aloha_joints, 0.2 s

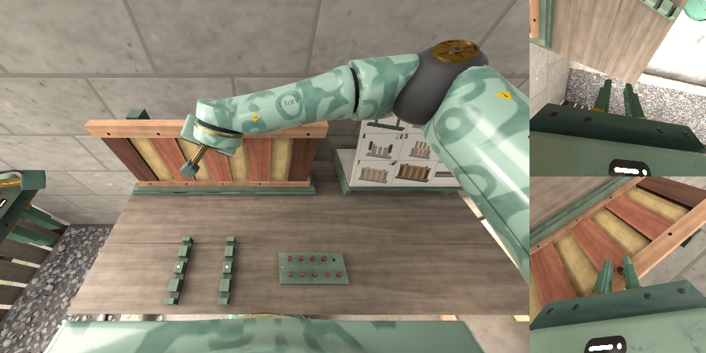R joints 106 0 -103 95 -145 67 -77, 508 155 283, 57 41 -71, 0 86 50, 19. L joints 128 106 -115 133 -136 123 -93, 282 440 248, 0 1 -100, -98 -20 0, 23. Torso joints 335. Base. Head 0 51. Camera 143 0 604, 62 0 -78, 0 -100 0
[2.226, 1.850, -2.004, 2.324, -2.373, 2.147, -1.618, 0.21, 1.848, -0.003, -1.801, 1.651, -2.530, 1.172, -1.344, 0.18, 0.335, 0.000, 0.000, 0.000, -0.001, 0.898]

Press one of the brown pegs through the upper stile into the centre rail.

[2.226, 1.850, -2.004, 2.324, -2.373, 2.148, -1.619, 0.21, 1.848, -0.004, -1.801, 1.649, -2.530, 1.171, -1.345, 0.00, 0.335, 0.000, 0.000, 0.000, -0.004, 0.896]
